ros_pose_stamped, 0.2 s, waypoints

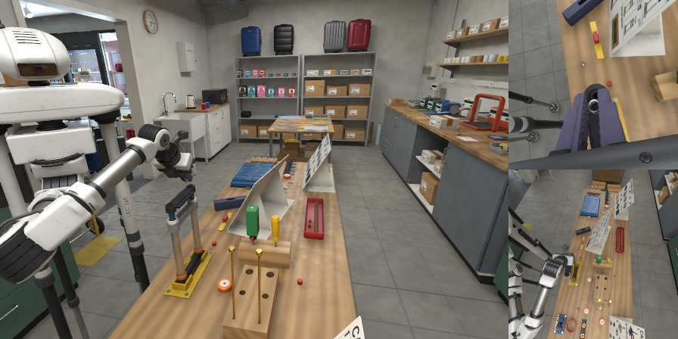R 351 340 353, -45 45 -77, 71 71 0, 12. Base. Camera 1182 107 685, -80 48 -35, 53 85 -3
pose: {position: {x: 0.3512, y: 0.3405, z: 0.3530}, orientation: {x: -0.360, y: -0.869, z: -0.129, w: 0.313}}
gripper: {position: 0.0120}
base: {forward: 0.0000, left: 0.0000, turn_left: 0.000}

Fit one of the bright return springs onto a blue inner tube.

pose: {position: {x: 0.3477, y: 0.3450, z: 0.3510}, orientation: {x: -0.362, y: -0.868, z: -0.129, w: 0.315}}
gripper: {position: 0.0001}
base: {forward: 0.0003, left: -0.0005, turn_left: -0.001}
